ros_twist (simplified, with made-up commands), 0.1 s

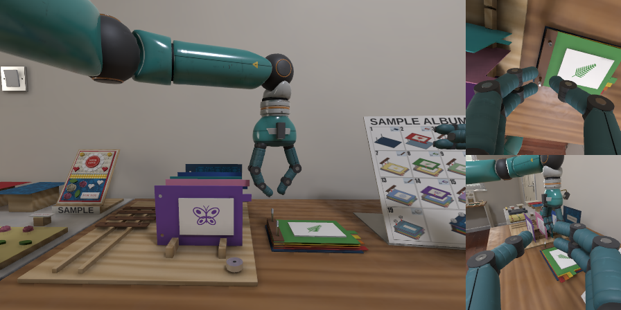R 631 -16 214, -21 98 0, 98 21 0, 26, tips 0 -22 146, 12 21 146, -12 21 147. L 606 257 108, 0 -1 -100, 69 -72 0, 13, tips 0 16 145, 12 -14 147, -12 -14 147. Base. Head 36 4. Camera 172 53 213, 81 58 -8, 58 -81 0

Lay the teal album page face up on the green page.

right_twist: {linear: {x: 0.000, y: 0.000, z: 0.000}, angular: {x: 0.00, y: 0.00, z: 0.00}}
right_gripper: {position: 0.026}
right_thumb: {thumb_x: 0.000, thumb_y: 0.000, thumb_z: 0.000}
right_index: {index_x: 0.000, index_y: 0.000, index_z: 0.000}
right_middle: {middle_x: 0.000, middle_y: 0.000, middle_z: 0.000}
left_twist: {linear: {x: -0.016, y: 0.034, z: 0.090}, angular: {x: 0.01, y: -0.03, z: 0.74}}
left_gripper: {position: 0.013}
left_thumb: {thumb_x: 0.000, thumb_y: 0.000, thumb_z: 0.000}
left_index: {index_x: 0.000, index_y: 0.000, index_z: 0.000}
left_middle: {middle_x: 0.000, middle_y: 0.000, middle_z: 0.000}
cmd_vel: {linear: {x: 0.000, y: 0.000}, angular: {z: 0.00}}
head: {pan: 0.00, tilt: 0.00}
